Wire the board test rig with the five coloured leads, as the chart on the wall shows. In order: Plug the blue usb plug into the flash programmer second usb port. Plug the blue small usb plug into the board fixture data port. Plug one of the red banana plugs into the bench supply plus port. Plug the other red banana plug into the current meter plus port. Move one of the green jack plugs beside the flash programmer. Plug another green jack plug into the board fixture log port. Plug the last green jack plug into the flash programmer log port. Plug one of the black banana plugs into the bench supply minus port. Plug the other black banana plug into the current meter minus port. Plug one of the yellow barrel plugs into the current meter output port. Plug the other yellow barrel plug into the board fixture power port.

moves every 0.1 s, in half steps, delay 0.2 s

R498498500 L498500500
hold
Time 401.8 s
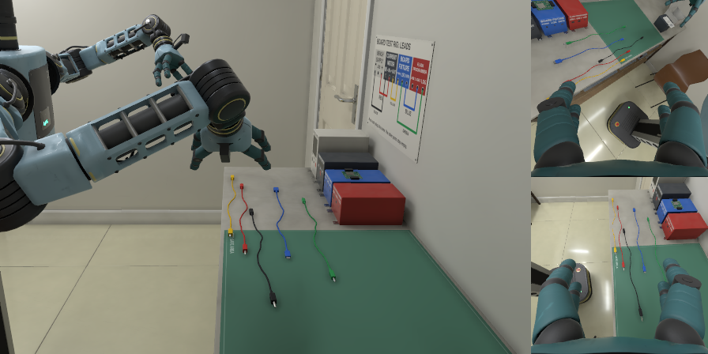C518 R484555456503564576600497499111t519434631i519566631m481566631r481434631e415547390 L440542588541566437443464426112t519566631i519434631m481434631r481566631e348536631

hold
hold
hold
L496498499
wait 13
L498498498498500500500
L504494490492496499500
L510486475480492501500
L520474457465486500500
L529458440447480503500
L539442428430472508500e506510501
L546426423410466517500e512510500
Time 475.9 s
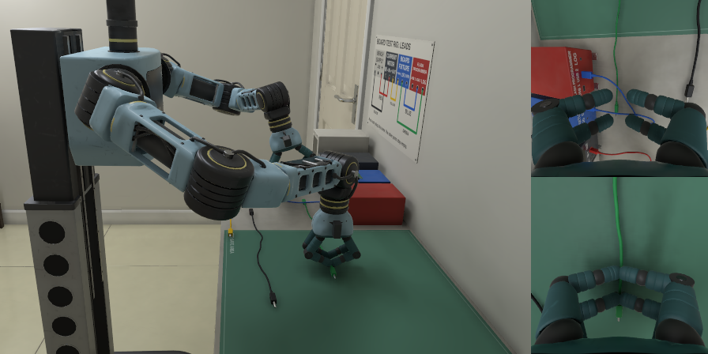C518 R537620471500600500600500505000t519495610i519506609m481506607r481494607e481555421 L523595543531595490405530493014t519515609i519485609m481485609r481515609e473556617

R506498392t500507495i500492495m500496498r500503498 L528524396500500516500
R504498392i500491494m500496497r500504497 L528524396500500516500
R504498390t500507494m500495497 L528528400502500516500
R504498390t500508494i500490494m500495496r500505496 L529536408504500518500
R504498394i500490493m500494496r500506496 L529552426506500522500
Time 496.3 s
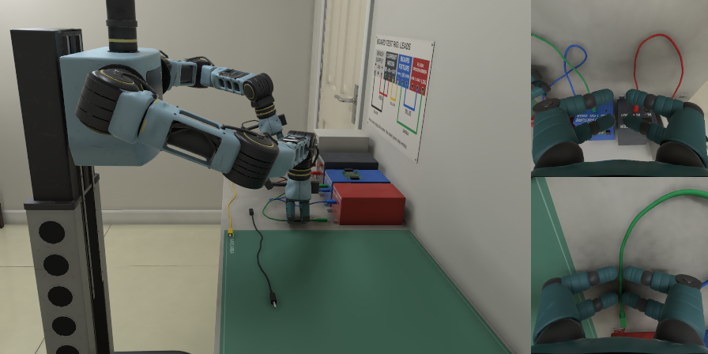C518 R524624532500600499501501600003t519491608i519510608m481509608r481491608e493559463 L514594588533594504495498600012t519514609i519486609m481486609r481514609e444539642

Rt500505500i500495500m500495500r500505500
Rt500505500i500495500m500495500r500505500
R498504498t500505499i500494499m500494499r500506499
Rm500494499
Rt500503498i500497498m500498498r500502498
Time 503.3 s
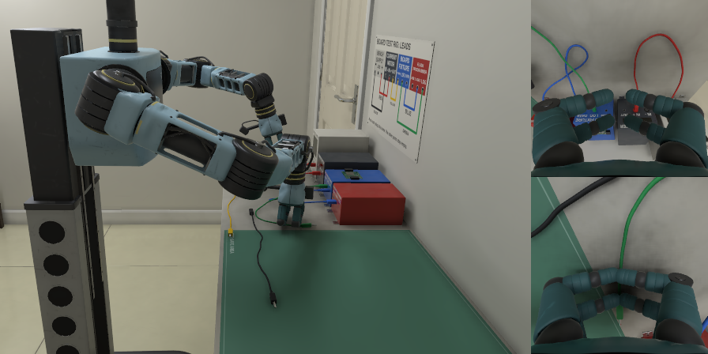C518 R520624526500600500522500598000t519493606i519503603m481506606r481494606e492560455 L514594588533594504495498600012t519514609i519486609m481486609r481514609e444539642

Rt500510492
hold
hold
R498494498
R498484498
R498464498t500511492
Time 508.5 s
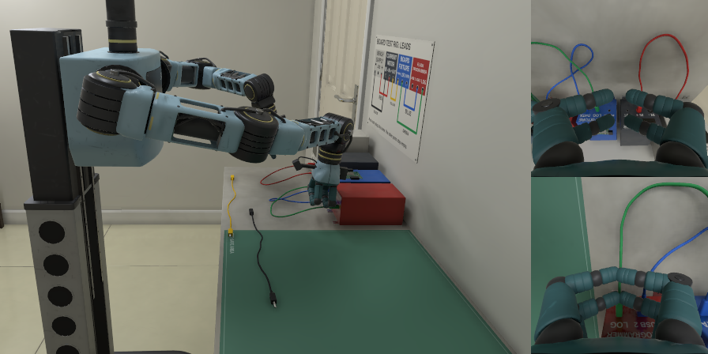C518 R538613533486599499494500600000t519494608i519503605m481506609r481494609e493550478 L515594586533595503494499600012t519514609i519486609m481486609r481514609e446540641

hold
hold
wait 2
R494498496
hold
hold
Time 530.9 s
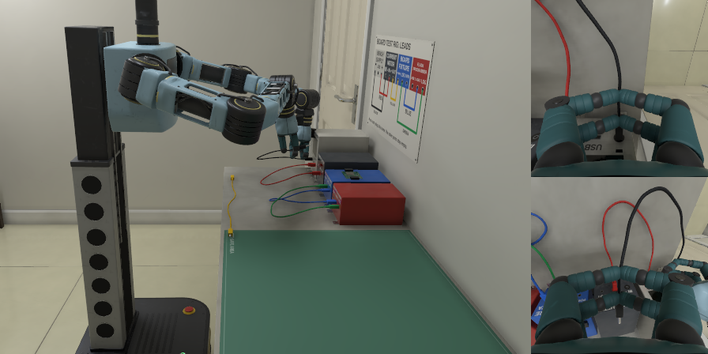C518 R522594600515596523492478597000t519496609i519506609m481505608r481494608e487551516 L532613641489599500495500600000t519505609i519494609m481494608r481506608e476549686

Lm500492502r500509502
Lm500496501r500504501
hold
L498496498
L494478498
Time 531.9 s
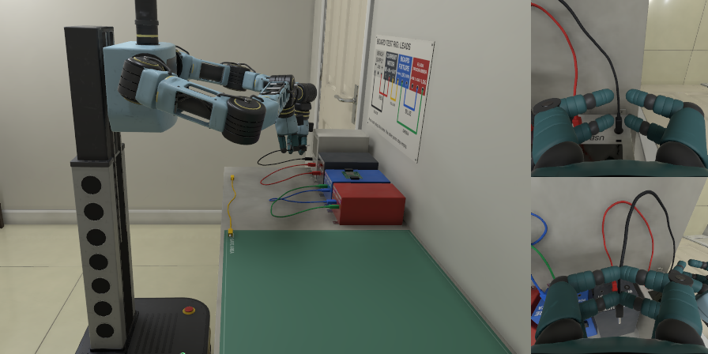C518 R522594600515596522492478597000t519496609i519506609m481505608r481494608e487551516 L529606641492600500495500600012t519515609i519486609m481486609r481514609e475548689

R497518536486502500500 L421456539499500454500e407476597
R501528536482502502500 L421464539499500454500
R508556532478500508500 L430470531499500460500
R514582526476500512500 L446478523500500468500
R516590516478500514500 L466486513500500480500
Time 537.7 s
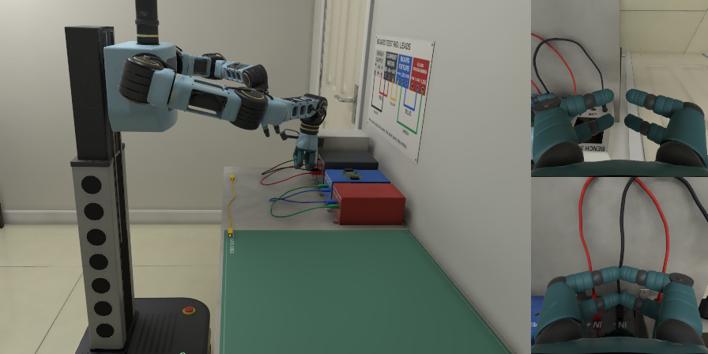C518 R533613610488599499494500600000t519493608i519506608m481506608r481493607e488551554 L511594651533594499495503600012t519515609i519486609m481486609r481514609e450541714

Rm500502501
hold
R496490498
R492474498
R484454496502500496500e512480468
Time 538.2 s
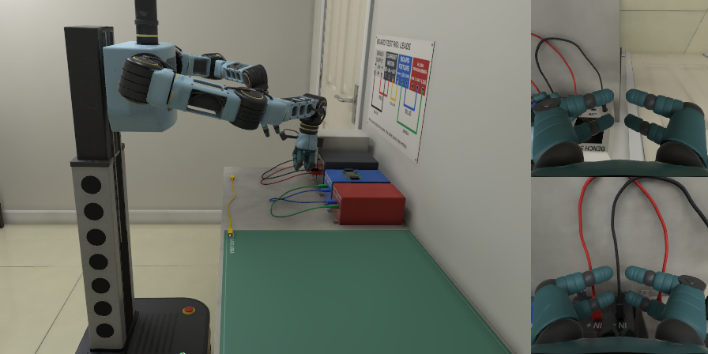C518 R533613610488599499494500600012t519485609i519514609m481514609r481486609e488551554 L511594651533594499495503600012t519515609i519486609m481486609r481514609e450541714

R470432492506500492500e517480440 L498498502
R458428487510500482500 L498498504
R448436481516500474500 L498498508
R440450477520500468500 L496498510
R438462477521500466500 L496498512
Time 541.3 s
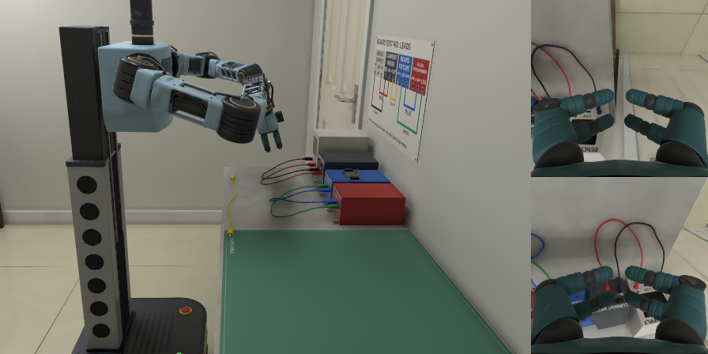C518 R510593605529593522491480598012t519485609i519514609m481514610r481486609e484551517 L507593655533594500494502600012t519515609i519486609m481486609r481514609e443541716

hold
hold
R492498486500506500500t500499500i500501500m500502500r500499500 L492496492498494500500t500501500i500498500m500499500r500501500
R490500474502514502500 L490498484494488500500
R485500454502524506500i500501500 L486500470490478502500i500499500
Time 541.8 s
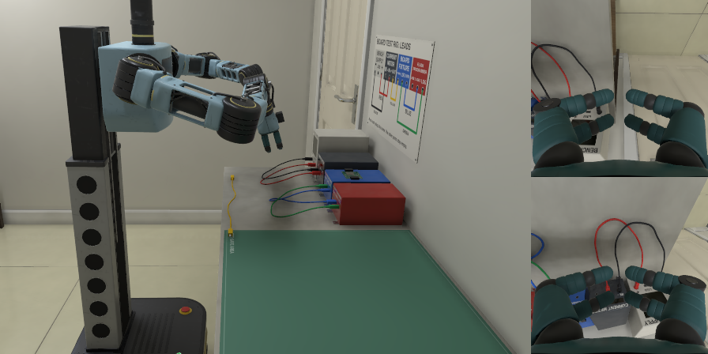C518 R511594605529593522491480598012t519485609i519514609m481514610r481486609e484551517 L508594655533595500494502600012t519515609i519486609m481486609r481514609e443541716

R479500436504532508500 L477500460486470502500r500501500
R473498424504540510500 L471498450484464504500
R469498416504544512500 L469498446482460504500
R469498414502546512500 L469498446480458504500
R469500412502548512500 L469500446480456504500
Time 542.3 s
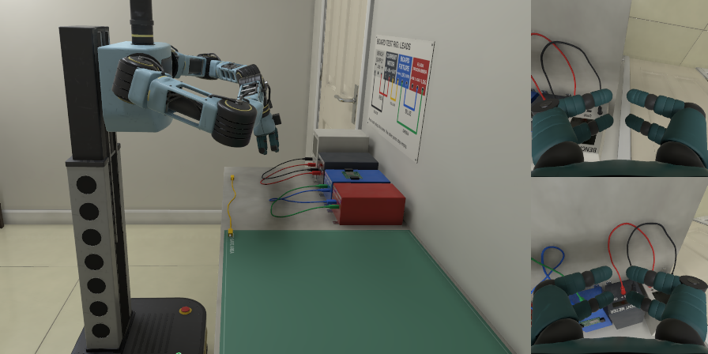C518 R508594596529594519507478597014t519484609i519515609m481516610r481485609e482552510 L505594650532595498480509598015t519515609i519485609m481485609r481515609e445542715

R469500412502548512500 L469500446480456504500
R467502410502548512500 L467500444482458504500
R467502408502548514500 L467502442482458506500
R467504408502548514500 L467504444482458506500
R467506406502548514500 L467506442484456508500
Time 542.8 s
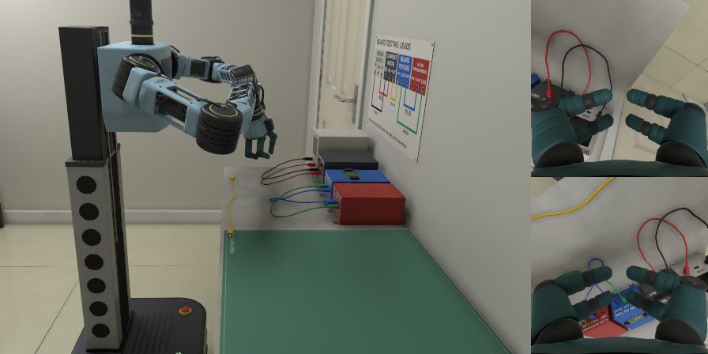C518 R502594579526596513539477589014t519484609i519515609m481516610r481485609e474552498 L499594639530595495452520586015t519515609i519485609m481485609r481516609e450545711

R469508406500548514500 L467506442484456508500
R467510406500546516500 L465508443486456510500
R467510404500546516500 L465510443486456510500e539520457
R465512405500546518500 L465514441488458512500
R467514402500546518500 L465516441490458512500
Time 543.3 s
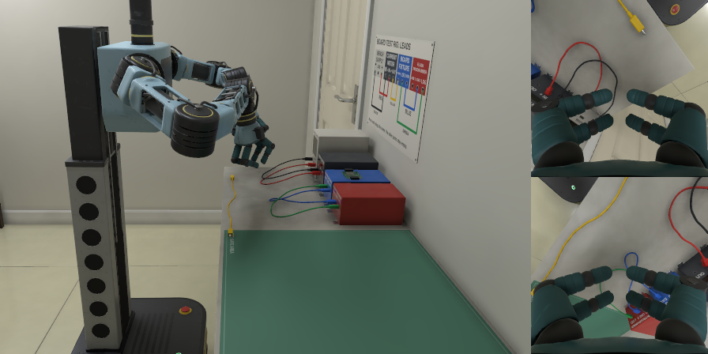C518 R496595563522597508564480574014t519484609i519515609m481516610r481485609e462550484 L493595629527596493430525568015t519515609i519485609m481485609r481516609e457549705

R467518402498546520500 L465516441490458514500
R467520400498544520500 L465518441490456514500
R465520403498544520500 L465520439490456516500
R465520403498544520500 L465522439492456516500
R467526406498546518500 L467526442494458516500
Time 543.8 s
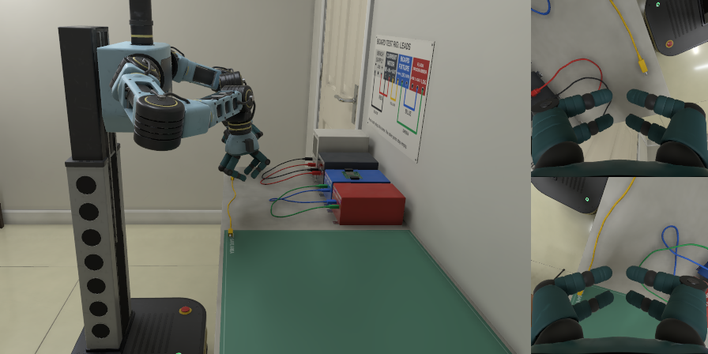C518 R489598542510599503587490547014t519484609i519515609m481516610r481485609e446543473 L486598616520598493411521540015t519515609i519485609m481485609r481516609e465554695

R469534412498546516500 L469534446496458518500
R475548430498542510500 L475550458500460520500
R481560452498538504500 L484562472504462520500
R490560474498530498500 L490562486508470518500
R494552490498522496500 L496554494508478516500
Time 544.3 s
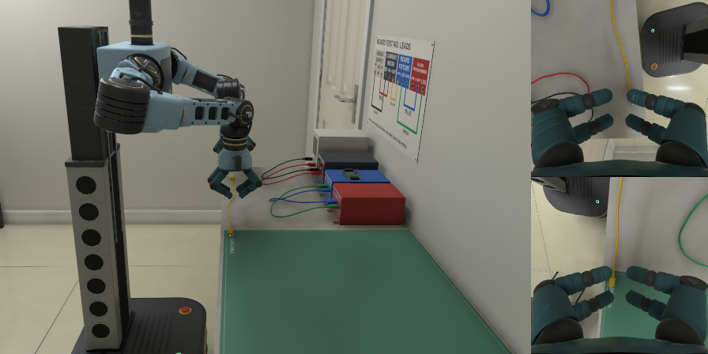C518 R482604524499600501598501519014t519484609i519515609m481516610r481485609e431535469 L479604605510599495401510511015t519515609i519485609m481485609r481516609e469562683

R496534498 L498534498
L498518500
hold
hold
hold
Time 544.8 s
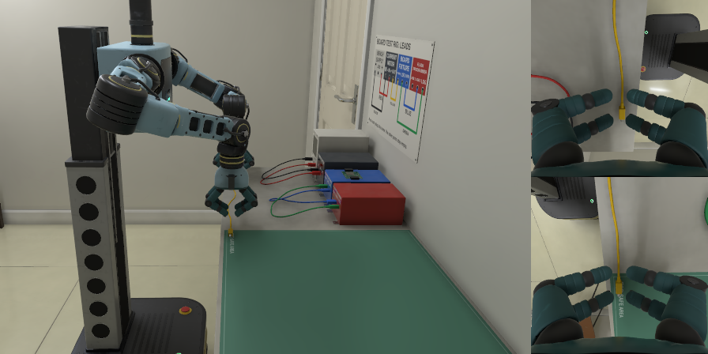C518 R481614520500600500600500505014t519484609i519515609m481516610r481485609e430535468 L478614603500600500400500497015t519515609i519485609m481485609r481516609e469567678

R498500502500502500500
hold
hold
L498500504
hold
hold
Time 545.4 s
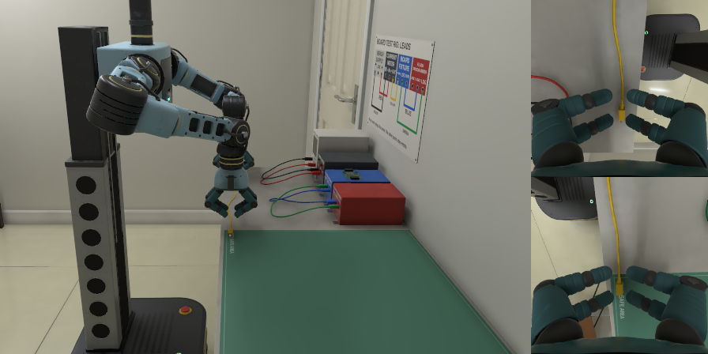C518 R481614520500600500600500503014t519484609i519515609m481516610r481485609e430535468 L478614603500600500400500496015t519515609i519485609m481485609r481516609e469567678

hold
hold
R498510502 L496510504500498500500
R498522502498498500500 L492524504
R496538504 L490540506500496500500
R496548504 L492550506e490512504
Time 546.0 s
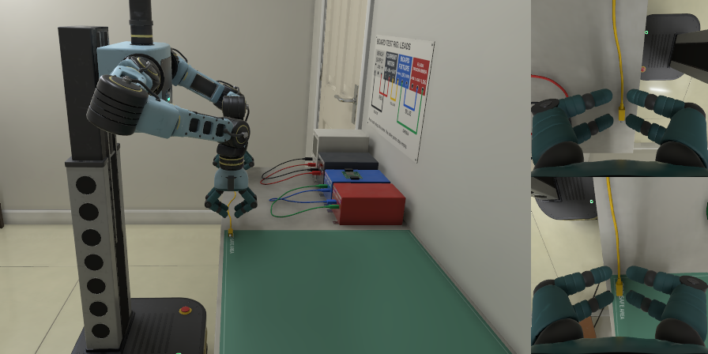C518 R481615520500600500600500504014t519484609i519515609m481516610r481485609e430535468 L478615603500600500400500496015t519515609i519485609m481485609r481516609e469567679

R496548504 L494548504
R498538502 L496538504
R498524502 L498524502
hold
L498504502
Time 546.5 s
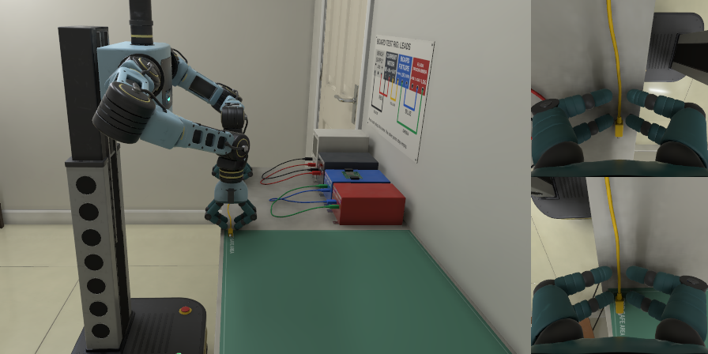C518 R481623521500600500600500504014t519484609i519515609m481516610r481485609e433539469 L477623604500600500400500495015t519515609i519485609m481485609r481516609e467569679

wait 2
Rt500505500i500495500m500495500r500505500 Lt500495500i500505500m500505500r500495500
hold
Rt500505500m500495500r500505500
Rt500505500i500495500m500495500r500505500 Lt500496501i500504501m500504501r500496501
Rt500504501m500495501r500505501 Lt500496501i500504501m500504501r500496501
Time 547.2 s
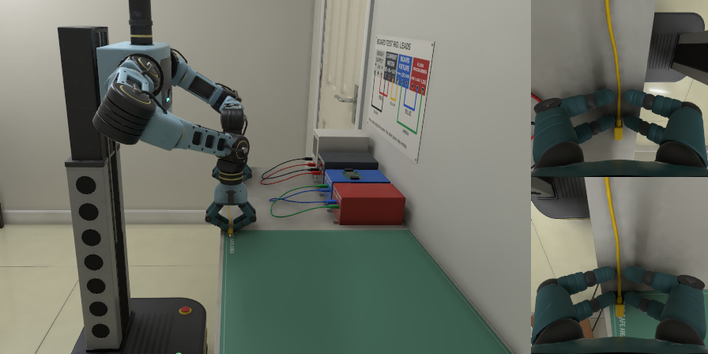C518 R481624521500600500600500504007t519488609i519512609m481513609r481488609e433540469 L477624604500600500400500495007t519512608i519488608m481488608r481512608e466570680

R498500500t500504501i500496501 Lt500496501i500504501m500504501r500496501
Rt500505500i500496500m500501500r500499500 Lt500495500i500505500m500499500r500501500
Rt500505500i500495500 Lt500495500i500505500
Rt500506499i500495499 Lt500495500i500505500
Rt500501499i500499499m500499499r500501499 Lt500497498i500504497m500504498r500496498
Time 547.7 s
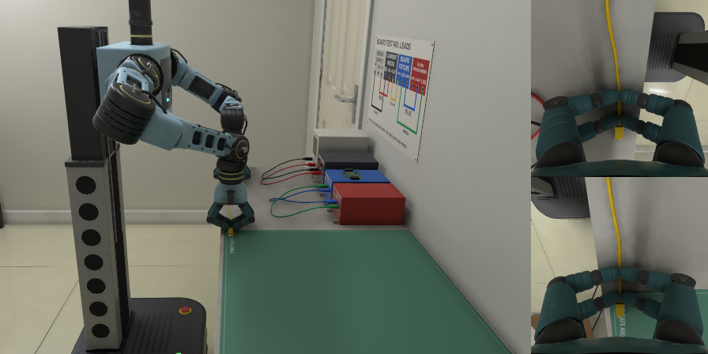C518 R481624521500600499600500504000t519494610i519508610m481509610r481492610e433539469 L477624604500600500400500495000t519506609i519493609m481491609r481509609e466569680

Rt500506495i500491493m500491494r500509494 Lt500492493i500512490m500512492r500488492
Rt500510490i500484485m500484487r500516487 Lt500489488i500518483m500517485r500483485
Rt500510491i500485487m500486489r500514489 Lt500491492i500515488m500513490r500487490
Rt500507494i500488491m500491493r500510493 Lt500493494i500512491m500509493r500492494
Rt500505496i500491494m500494497r500507496 Lt500495496i500509494m500506497r500494497
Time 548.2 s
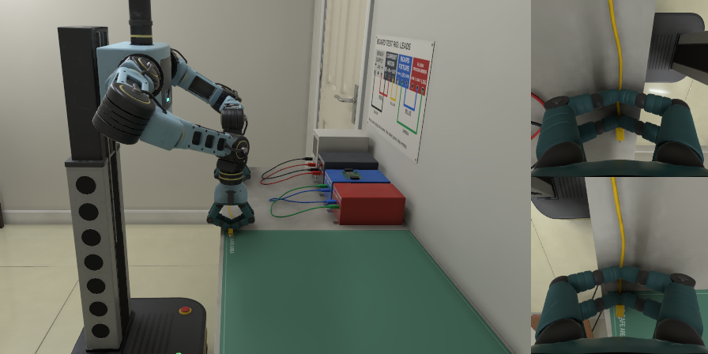C518 R481624521500600500600500504000t519495609i519507609m481508608r481493608e433539469 L477624604500600500400500495000t519505609i519493609m481493608r481507607e466570680

Rt500504498i500494497m500497499r500504498 Lt500497498i500506497m500503499r500497499
Rt500503499i500495498m500498500r500502499 Li500505497m500502499r500498499
Rt500503498i500495497m500498499 Lr500498499
hold
hold
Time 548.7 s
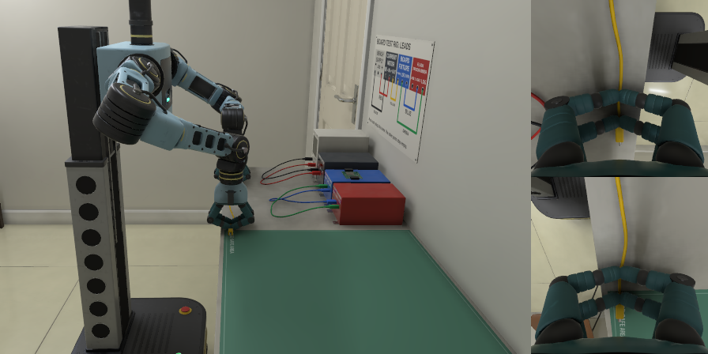C518 R481624521500600500600500504000t519495609i519507609m481507608r481494608e433539469 L477624604500600500400500495000t519505609i519493609m481494608r481506607e467569680

R498492500 L498494502
R498480500 L498482500
R502454502500496500500 L500454500500502498500i500505497
R504430506500492498500 L504430498498508496500
R514418512498480494500t500504497i500494496m500497498r500503498 L514418496496518490500i500506496m500503498r500497498
R522420518496470492500i500493496r500504498 L524420492494530482500t500496497m500504498
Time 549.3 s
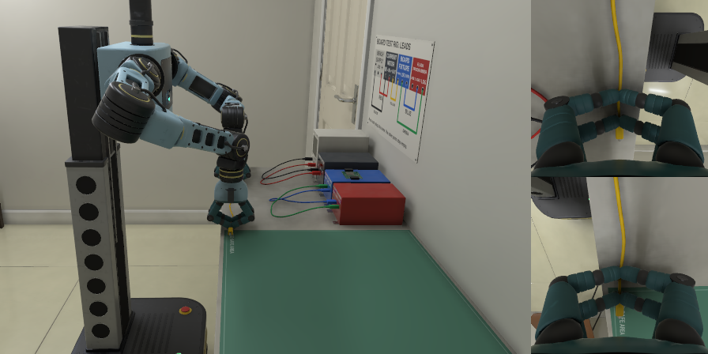C518 R481622521500600500600500505000t519495609i519507609m481507608r481494608e432538469 L477622604500600500400500495000t519505609i519493609m481494608r481506608e467569680

R530428522496462490500i500493495m500496497r500504497 L532430488492538478500i500507495m500504497r500496497
R532436524496458490500t500505497i500492495m500495497r500505497 L534438485492542476500t500495497i500508495m500505497r500495497
R534440523496456490500t500505496i500492494m500495496r500505496 L536442485492542474500t500495496i500508494m500505496r500495496
R534442523496456490500t500506496i500491494m500494496r500506496 L534442485490542474500t500494496i500509494m500506496r500494496
R534444523496456488500t500506495i500490493m500493495r500507495 L534444487490542474500t500494495i500509493m500507495r500493495
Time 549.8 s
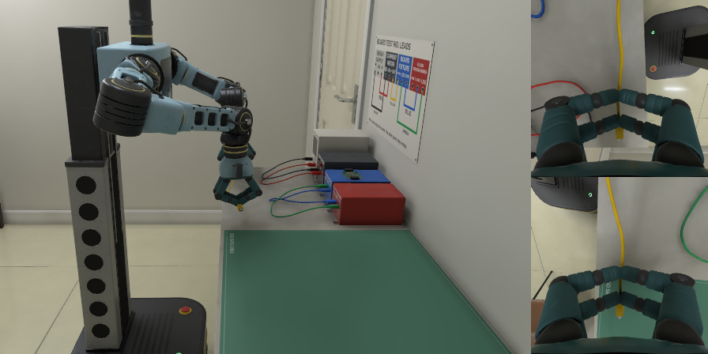C518 R486607524505600498597495524000t519495609i519507609m481507608r481494608e433536469 L482607602511599495402511513000t519505609i519493609m481494608r481506608e470563680

R532448522496460490500t500507495 L532448488492540476500i500510493e506464518
R526456520496466490500i500489492m500492494r500508494 L528456492492534478500t500493495i500511492m500508494r500492494
R520466516496474492500t500507494i500489491r500508493 L522466494494526484500t500493494i500511491
R512478510498482494500t500508494i500488491m500491493r500509493 L512478496496516490500t500492494i500512491m500509493r500491493
Ri500488490r500510492 L506488498498508494500i500512490
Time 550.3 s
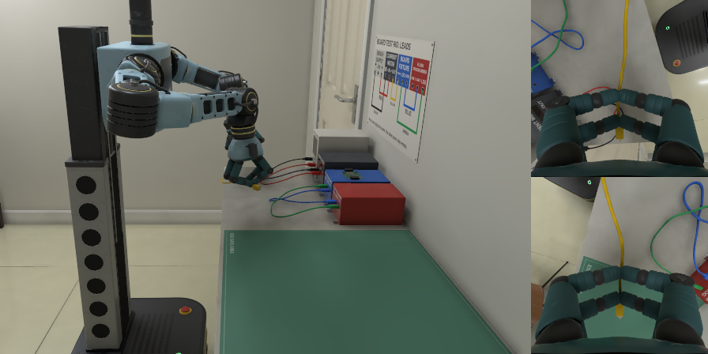C518 R492597527512599498587491548000t519496609i519507609m481506608r481494608e437538470 L489597599523596485411527536000t519505609i519494609m481494608r481506608e472556683

Rt500508493i500487490m500490492 Lt500492493i500513489m500510492r500490492
Rt500509493i500487489r500510491 Lt500491493
R498498502i500486488m500489491r500511491 Li500514488m500511491r500489491
Rt500509492r500511490 Lt500491492
Rt500510492i500485487m500488490r500512490 Lt500490492i500515487m500512490r500488490
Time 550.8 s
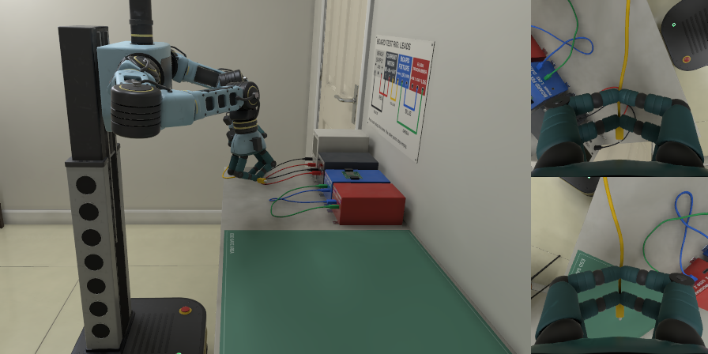C518 R495594529515599498581489557000t519496609i519507609m481506608r481494608e438538470 L491594598527594481416533544000t519505609i519494609m481494608r481506608e472554684

Rt500510491r500512489 Lr500488489
R498498504i500484486m500487489r500513489 Lt500490491i500516486m500513489r500487489
Rt500511491r500513488 Li500516485m500513488r500487488
Rt500511490i500483485m500486488r500514487 Lt500489491m500514488r500486488
Ri500483484m500486487 Lt500489490i500517484m500514487r500486487
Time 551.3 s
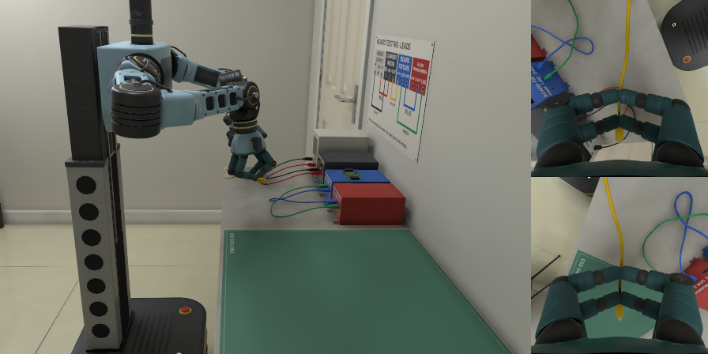C518 R495594529515599498581489557000t519496609i519507609m481506608r481494608e438538470 L491594598527594481416533544000t519505609i519494609m481494608r481506608e472554684

Rm500485487 Lt500488490m500515487
Rt500512489i500482483m500485486r500515486 Lt500488489i500518483m500515486r500485486
R498500502r500516485
Rt500513488i500481482m500484485 Li500519482m500516485r500484485
Ri500481481m500484484r500517484 Lt500487488i500519481m500516484r500484484 B501500500
Rr500517483 Lm500517484r500483484 B503500500
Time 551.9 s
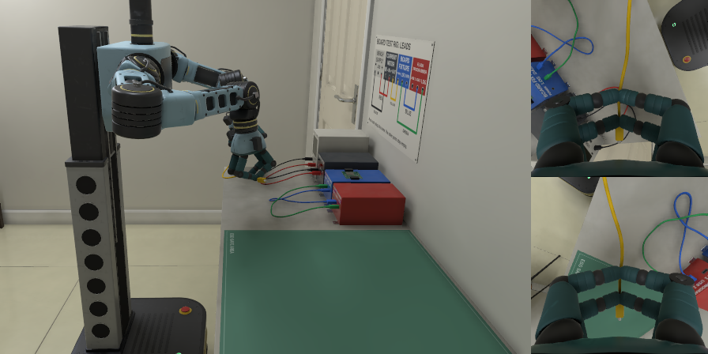C518 R495594529515599498581489557000t519496609i519507609m481506608r481494608e439538470 L491594598527594481416533544000t519505609i519494609m481494608r481506608e472554684

Rt500513487m500483483 L498500502 B506500500
B508500499
Lm500517483r500483483 B508500499
R498498502 B507500499
B505500500
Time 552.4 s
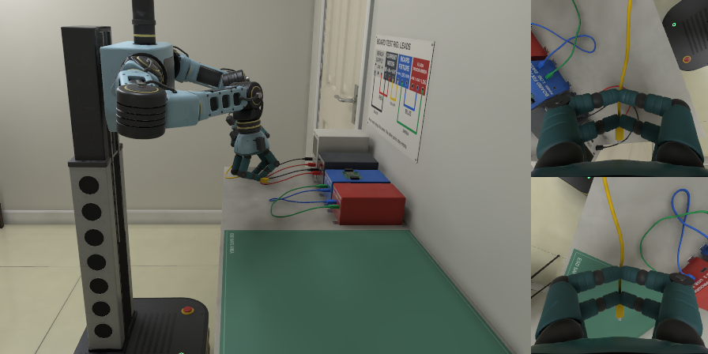C518 R497594529515599498582489557000t519496609i519506609m481506608r481494608e441538470 L494594598527594480416533544000t519505609i519494609m481494608r481506608e474554684

hold
hold
R502498506498494500500 L502500500502506500500
R510498512498486498500 L510500500504512500500
R520500522496476498500 L522502498506522500500
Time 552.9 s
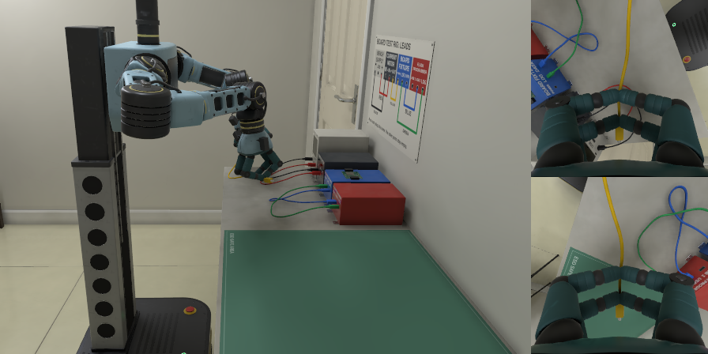C518 R499594529515599498582489557000t519496609i519506609m481506608r481494608e443538471 L496594598527594480416533544000t519505609i519494609m481494608r481506608e476554684

R527500530496468496500 L532502495510530498500
R531498535494460496500 L538504495512536498500
R535498537494456494500 L540504493512540498500
R537498539494454494500 L540504493512542498500
R539498539494454494500 L542502493514542498500
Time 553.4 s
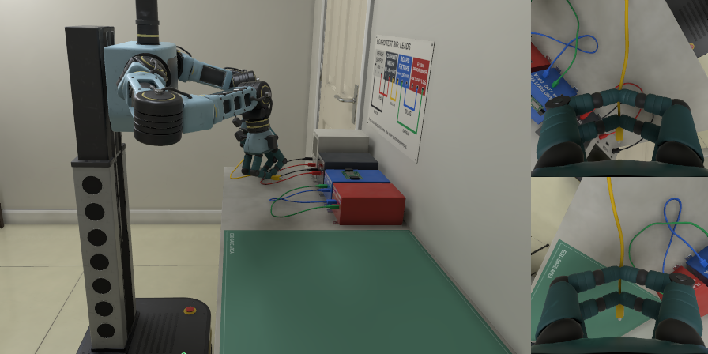C518 R503594534517599498569489571000t519496609i519506609m481506608r481494608e448541473 L501594597524595482426530559000t519505609i519494609m481494608r481506608e478553682

R539498539492454494500 L542504493514544498500
R539498539492454494500 L544504493514544498500
R539498539492454494500 L544504493514544498500
R537498539494452494500 L544504493514542498500
R537498539494452494500 L542504493514542498500
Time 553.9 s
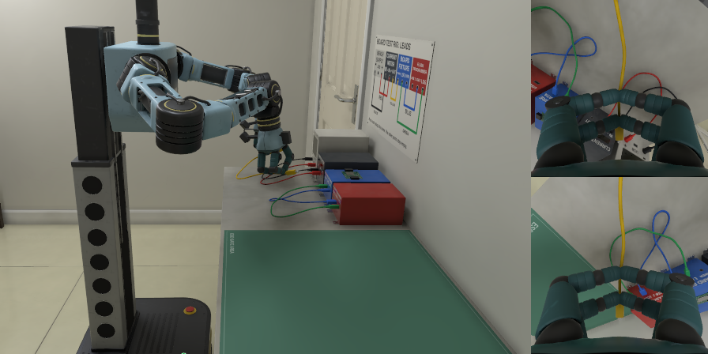C518 R512594541520598500543491590000t519496609i519506609m481506608r481494608e457546478 L509596595520597484447524581000t519505609i519494609m481494608r481506608e480550678

R537498539494452494500 L542506493512542498500
R537498539494454494500 L544512493512544502500
R537500539494456494500 L546520495514544506500
R533500533494460494500 L544532495516540514500
R528498528494466496500 L542546495516536520500
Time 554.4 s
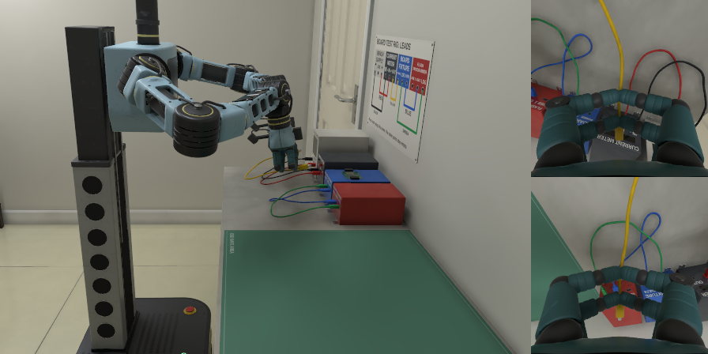C518 R519594548522597502515494599000t519496609i519506609m481506608r481494608e465549483 L517597594517598487470517594000t519505609i519494609m481494608r481506608e483548673

R516498520 L534558497514528528500
R508498512498488498500 L528566498513518532500
L518562500511512530500
L512550502506506524500
L504532502504504514500
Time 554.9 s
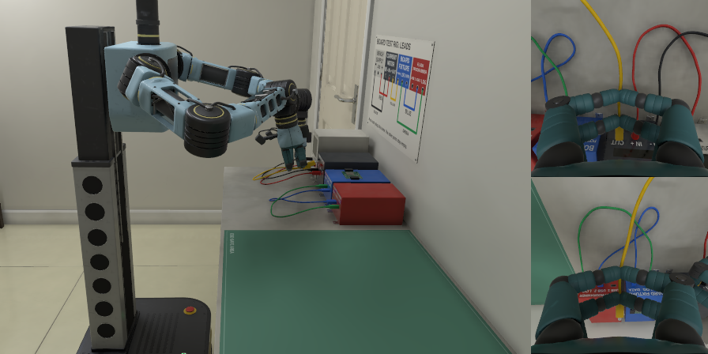C518 R524594553524597503495498600000t519496609i519506609m481506608r481494608e469550487 L525606593500600496491504600000t519505609i519494609m481494608r481506608e485549660

hold
hold
Li500519481
hold
hold
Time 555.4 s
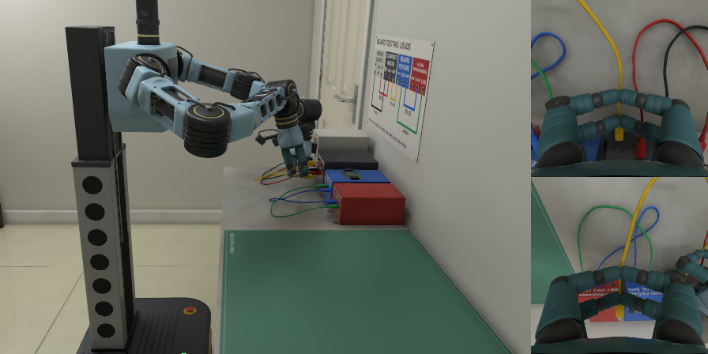C518 R524594553524597504494498600000t519496609i519506609m481506608r481494608e469550487 L527613593489599499494500600000t519505609i519494609m481494608r481506608e484551652

L512498502
L526496504498500502500
L534496503
L532496503500500502500
L526498504
L522496504500500500500
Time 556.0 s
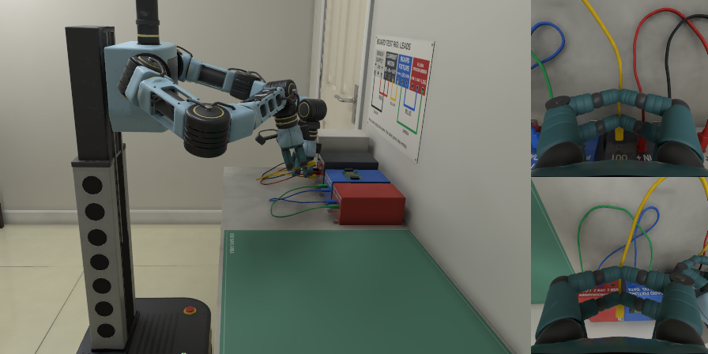C518 R524594553524597504494498600000t519496609i519506609m481506608r481494608e469550487 L531613593487599499494500600000t519505609i519494609m481494608r481506608e484550649

L522496504
L524496504
L522498504
hold
hold
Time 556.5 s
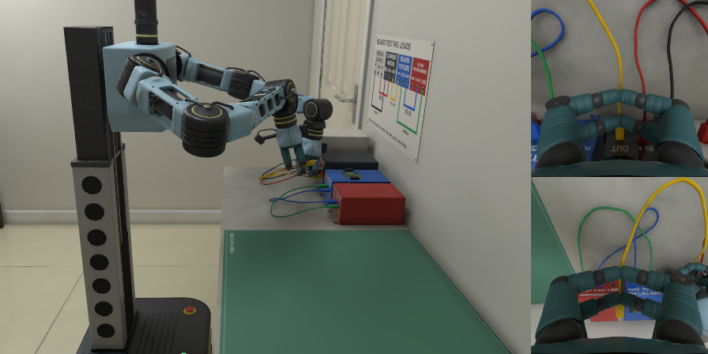C518 R524593553524597504494498600000t519496609i519506609m481506608r481494608e469550487 L534613593487599499494500600000t519505609i519494609m481494608r481506608e484549643

hold
hold
hold
L504498504
L496498504
L494498504
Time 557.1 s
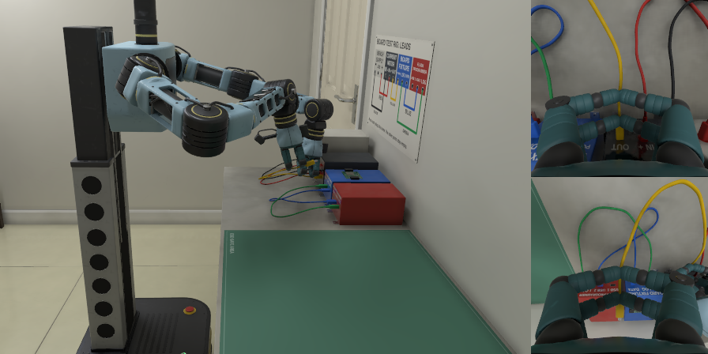C518 R524593553524597504494498600000t519496609i519506609m481506608r481494608e470550488 L535613593487599499494500600000t519505609i519494609m481495608r481506608e484549642

hold
hold
hold
hold
hold
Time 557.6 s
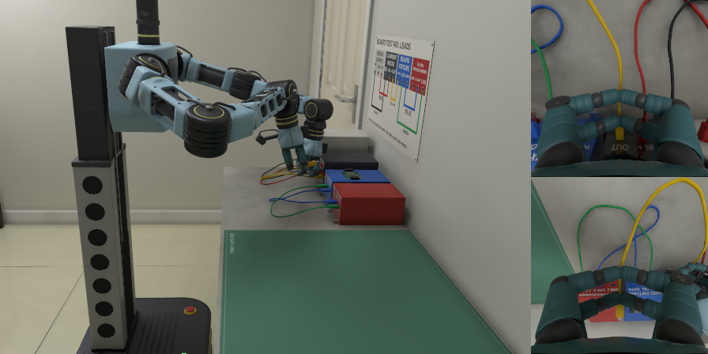C518 R525594553524597504494498600000t519496609i519506609m481506608r481494608e470550487 L535613593487599499494500600000t519505609i519494609m481494608r481506608e484549644

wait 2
Lt500488489i500517483m500515485r500485485
Lt500496494i500508491m500507492r500493492
Lt500506499i500497498m500496499r500504499
Lt500509500i500492500m500492501r500508501
Lt500509501i500491501m500491502r500509502
Lt500505501i500494502r500506502
Lm500497501
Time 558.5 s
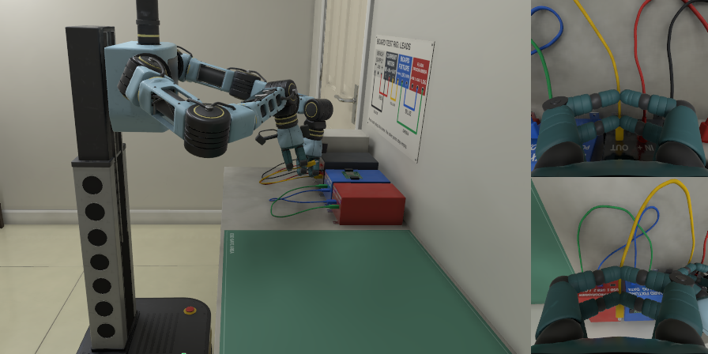C518 R524594553524597504494498600000t519496609i519506609m481506608r481494608e469550487 L534613593487599499494500600002t519510608i519492607m481492607r481509607e484549644

hold
L494488502t500499500
L490468502
R496500512 L478446510500500494500e509478550
R496502528500500502500 L462428529498500486500e510474596
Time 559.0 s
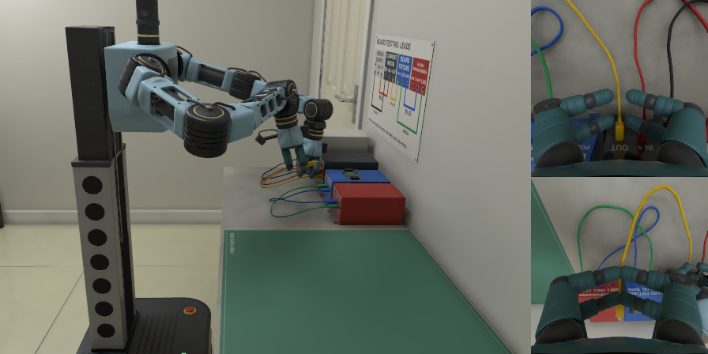C518 R524594553524597504494498600000t519496609i519506609m481506608r481494608e469550487 L534612593487599499494500600012t519515609i519486609m481486609r481514609e484549645

R497504552502500504500 L445426557494500476500e500476646
R497508574502500506500 L429438581491498466500
R498510590502498508500 L422454599489498458500
R498512596504498508500e549516571 L416464605487498454500
R500524594502498514500e549514579 L418470601487498456500
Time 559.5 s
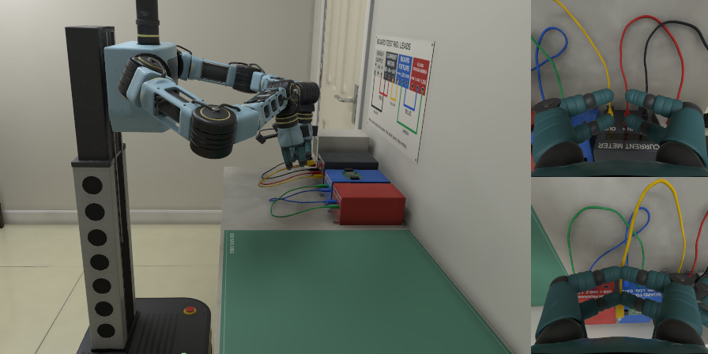C518 R524595559522597504494497600000t519496609i519506609m481506608r481494608e473552492 L528601599499600497494503600012t519514609i519486609m481486609r481514609e485545665

R503542586498498524500 L426474591489498460500
R509562568495496534500 L441480569493500470500
R517574544491496540500 L463488543496500482500
R518574522491496540500 L480494520
R516564508493496534500
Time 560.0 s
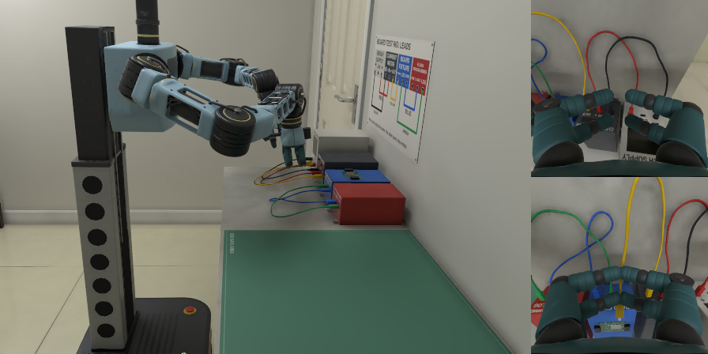C518 R525600575512599505493496600000t519496609i519506609m481506608r481494608e483555507 L516595617527596490495512599012t519514609i519486609m481486609r481514609e472544695

R510546502494498524500
Ri500481481
hold
hold
hold
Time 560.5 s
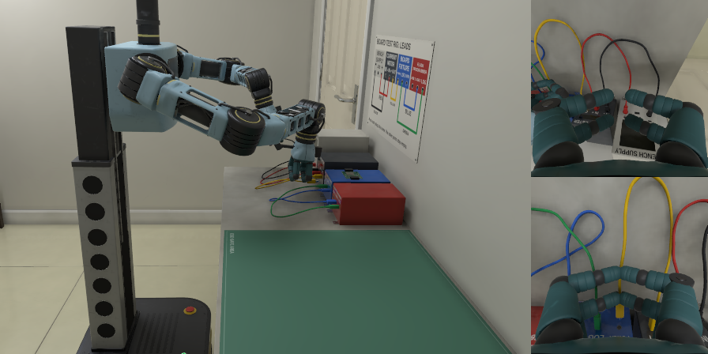C518 R528613579487599499492500600000t519496609i519506609m481506608r481494608e486558519 L513594620532594488496514599012t519514609i519486609m481486609r481514609e469544699

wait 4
R498498498 L498500498
hold
R500500498
hold
hold
hold
R510498502
R522496504500502500500
